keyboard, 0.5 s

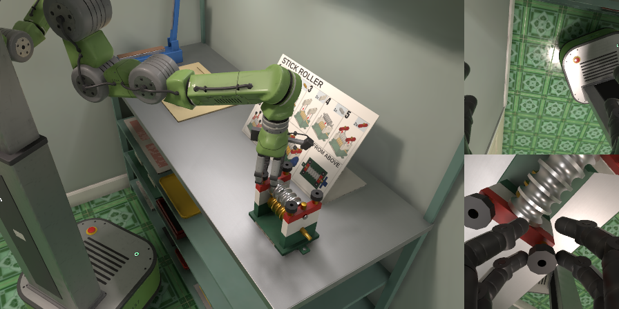R 103 649 709, 0 100 0, -30 0 -95, 23, tips 19 -19 147, 18 20 147, -18 21 147, -18 -21 147. L -585 648 1410, 0 100 0, 63 0 -78, 126, tips 18 74 147, 18 -74 147, -18 -74 147, -18 74 147. Base. Camera 809, 1 63 77, 100 -2 0

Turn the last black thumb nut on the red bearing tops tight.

R> a13 s11 e59 x16 ring 0 1 -1
